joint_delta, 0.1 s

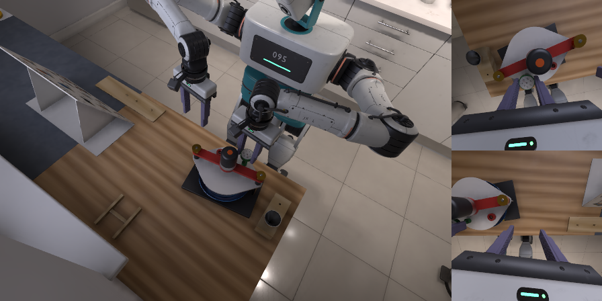R joints 127 35 -111 107 -61 84 73, 410 -140 997, 0 0 -100, -15 -99 0, 70. L joints 107 25 -91 99 106 -94 -111, 425 72 975, 0 0 -100, -10 -100 0, 40. Torso joints 299. Base. Camera 841 196 1647, -49 -23 -84, -54 83 8

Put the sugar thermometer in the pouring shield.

R500500500501499499500500 L481504486514479521505490 B500500500
